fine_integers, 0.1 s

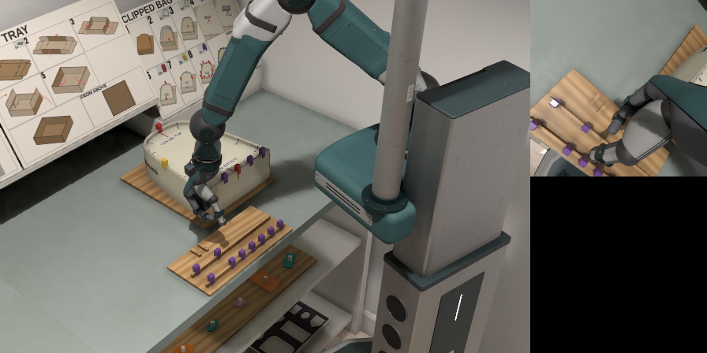R 275 364 893, -55 -12 -82, 79 24 -57, 16, tips 21 7 125, 20 38 111, 6 40 63. Base. Camera -830 993 1979, 65 -46 -60, -57 -82 1
27513,36398,89312,-16141,-21368,6332,1639,2060,747,12479,1998,3781,11147,561,3991,6347,0,0,0

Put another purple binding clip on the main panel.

25104,41277,86671,-16050,-21399,6215,1619,2074,764,12468,1999,3713,11157,556,3958,6278,-2,2,1
